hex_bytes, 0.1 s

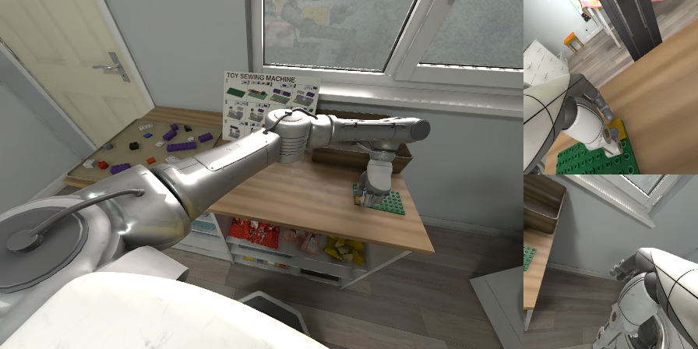R 593 286 105, 0 100 0, 63 0 78, 104, tips 9 -10 133, 25 112 135, 7 113 135, -11 113 131. L 341 509 340, 0 100 0, 18 0 98, 4, tips 17 -35 123, 19 -65 124, 7 -47 80, -11 -44 71. Base. Head 24 48. Camera 533, 0 74 67, 100 0 0

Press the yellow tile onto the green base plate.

8008008008008008000008008008008008008008008008008008008007F880282C800800800FE480E81280D8047EF80D7F380080D800800800800800800800800
